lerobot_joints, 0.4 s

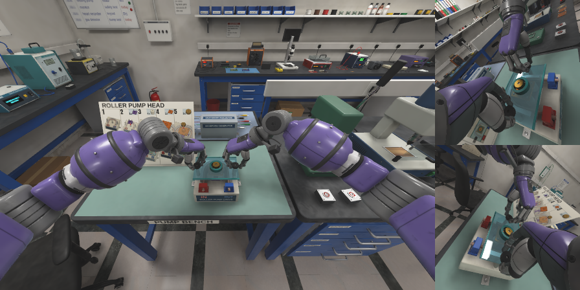R joints 74 36 -58 91 83 -69 -32, 498 -67 125, -2 -1 -100, 25 97 -1, 21, tips 15 28 124, 24 63 125, 6 64 125, -10 40 66. L joints 67 40 -56 107 55 -68 13, 497 81 126, 0 2 -100, -74 67 1, 17, tips 15 -31 124, 24 -64 125, 6 -62 125, -10 -40 64. Torso joints 495. Base. Head 0 41. Camera 134 1 546, 75 0 -66, 0 -100 0
{"right_j1.pos": 73.9, "right_j2.pos": 36.1, "right_j3.pos": -58.5, "right_j4.pos": 91.4, "right_j5.pos": 82.7, "right_j6.pos": -68.9, "right_j7.pos": -31.6, "right_grip.pos": 22, "right_thumb_x.pos": 15.3, "right_thumb_y.pos": 27.8, "right_thumb_z.pos": 124.1, "right_index_x.pos": 23.8, "right_index_y.pos": 62.7, "right_index_z.pos": 125.1, "right_middle_x.pos": 5.9, "right_middle_y.pos": 64.5, "right_middle_z.pos": 125.4, "right_ring_x.pos": -9.9, "right_ring_y.pos": 40.3, "right_ring_z.pos": 66.0, "left_j1.pos": 67.4, "left_j2.pos": 40.0, "left_j3.pos": -55.6, "left_j4.pos": 107.2, "left_j5.pos": 54.5, "left_j6.pos": -68.2, "left_j7.pos": 13.0, "left_grip.pos": 18, "left_thumb_x.pos": 14.9, "left_thumb_y.pos": -31.0, "left_thumb_z.pos": 123.7, "left_index_x.pos": 23.9, "left_index_y.pos": -64.3, "left_index_z.pos": 125.3, "left_middle_x.pos": 6.1, "left_middle_y.pos": -62.3, "left_middle_z.pos": 125.2, "left_ring_x.pos": -9.9, "left_ring_y.pos": -40.2, "left_ring_z.pos": 63.9, "t1.pos": 495.2, "forward.pos": 0.0, "left.pos": 0.0, "turn_left.pos": 0.0, "pan.pos": 0.1, "tilt.pos": 41.3}

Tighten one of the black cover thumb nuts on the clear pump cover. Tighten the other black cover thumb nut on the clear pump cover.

{"right_j1.pos": 66.5, "right_j2.pos": 36.1, "right_j3.pos": -56.7, "right_j4.pos": 110.8, "right_j5.pos": 39.9, "right_j6.pos": -76.4, "right_j7.pos": 37.0, "right_grip.pos": 3, "right_thumb_x.pos": 16.2, "right_thumb_y.pos": 43.9, "right_thumb_z.pos": 119.9, "right_index_x.pos": 22.8, "right_index_y.pos": 56.2, "right_index_z.pos": 123.2, "right_middle_x.pos": 6.0, "right_middle_y.pos": 54.2, "right_middle_z.pos": 122.4, "right_ring_x.pos": -9.8, "right_ring_y.pos": 40.3, "right_ring_z.pos": 60.9, "left_j1.pos": 75.9, "left_j2.pos": 33.3, "left_j3.pos": -57.2, "left_j4.pos": 82.9, "left_j5.pos": 91.8, "left_j6.pos": -77.9, "left_j7.pos": -55.0, "left_grip.pos": 2, "left_thumb_x.pos": 15.9, "left_thumb_y.pos": -44.4, "left_thumb_z.pos": 119.9, "left_index_x.pos": 22.3, "left_index_y.pos": -56.3, "left_index_z.pos": 123.0, "left_middle_x.pos": 6.1, "left_middle_y.pos": -53.4, "left_middle_z.pos": 121.7, "left_ring_x.pos": -9.9, "left_ring_y.pos": -40.2, "left_ring_z.pos": 59.7, "t1.pos": 494.9, "forward.pos": 0.1, "left.pos": 0.0, "turn_left.pos": 0.0, "pan.pos": 0.0, "tilt.pos": 41.3}
